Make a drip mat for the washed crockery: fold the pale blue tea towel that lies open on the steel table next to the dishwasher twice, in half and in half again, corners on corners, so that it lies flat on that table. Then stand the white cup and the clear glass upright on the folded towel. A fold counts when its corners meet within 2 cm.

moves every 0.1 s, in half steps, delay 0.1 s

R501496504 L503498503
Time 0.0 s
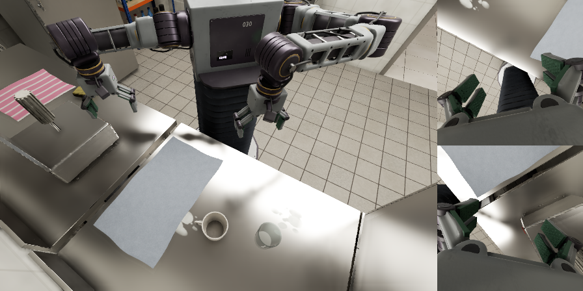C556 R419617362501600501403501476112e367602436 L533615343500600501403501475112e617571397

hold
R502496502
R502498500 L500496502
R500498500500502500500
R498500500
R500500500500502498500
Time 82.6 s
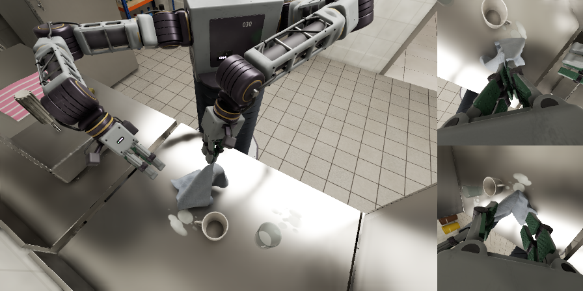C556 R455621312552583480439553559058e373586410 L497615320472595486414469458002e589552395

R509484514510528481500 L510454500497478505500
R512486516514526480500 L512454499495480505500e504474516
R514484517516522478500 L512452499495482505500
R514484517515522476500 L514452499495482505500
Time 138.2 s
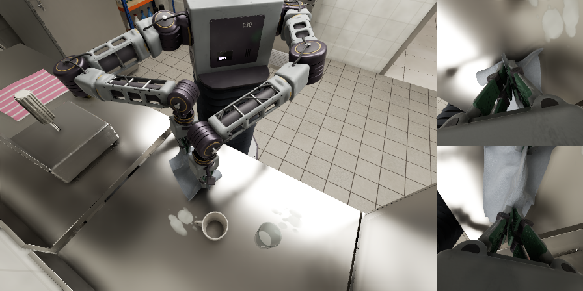C556 R471653351488599494414486451004e385603390 L490660320493600496418492443004e572586386

R491464496494500512500 L490452492489508517500e522482499
R489462496493502514500 L488452492489508517500
R489462496493502514500 L488450492489506517500
R487468497493500514500 L488458492489506517500
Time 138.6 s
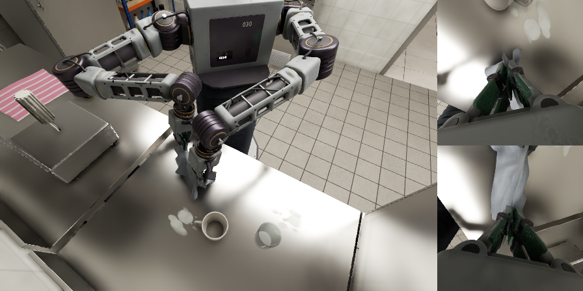C556 R469646349480597489415477452004e386602388 L488651319483598490417480448004e577582386

R487470495491500514500 L486464493489506517500
R489478496493500514500 L488474494491504514500
R492486500496500511500e506490490 L493482497494502510500
R496492501 L498490500497500505500
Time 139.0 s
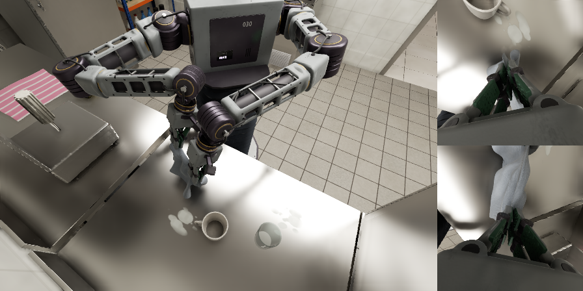C556 R466640348471594483418467454004e388601386 L485644317471594484418467453004e582581386

L500494502498500502500
L502496502
hold
hold
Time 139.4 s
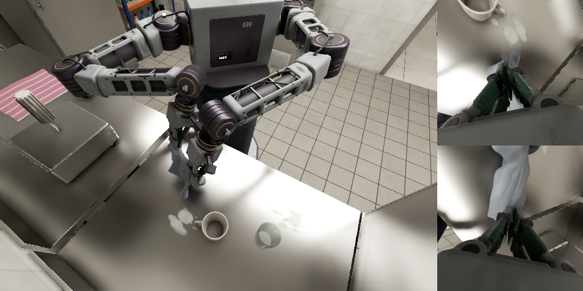C556 R466639347469593483419464454004e388600385 L484643316469593482419464454004e583581387

hold
hold
hold
hold
